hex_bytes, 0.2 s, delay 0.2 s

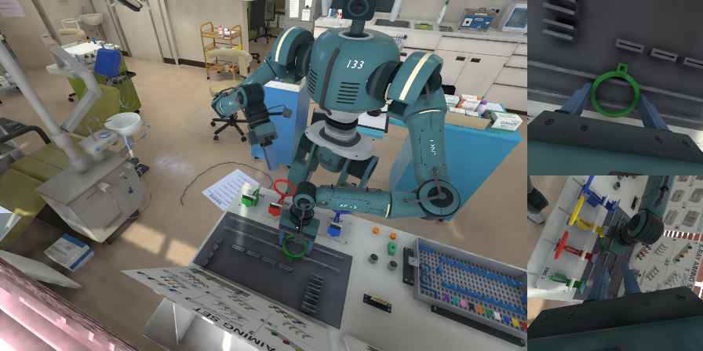R 25 461 529, 29 79 -54, 24 -61 -76, 24. L 98 690 405, -6 99 -13, -92 0 40, 79. Base. Camera 1533, 0 69 73, 100 0 0

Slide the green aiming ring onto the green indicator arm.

800800800800800800C7082F80E6C276F7347AA5E9800800800
